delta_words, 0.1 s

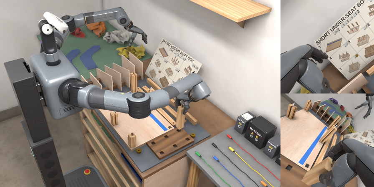R 229 988 1098, 1 100 1, -52 0 85, 26, tips 16 25 123, 25 67 124, 6 67 124, -13 42 57. L -10 907 1691, 0 100 0, -89 0 -45, 96, tips 17 13 122, 29 -106 123, 6 -107 125, -18 -107 121. Base. Camera 1196, 0 62 78, 100 -1 0

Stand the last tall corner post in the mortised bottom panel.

R left 10 up 1 away 9 tipnear 1 ccw 19 close 15t503531488i499483495m500484494r500499500 L left 1t500500500i500500500m500500500r500500500 B500500500
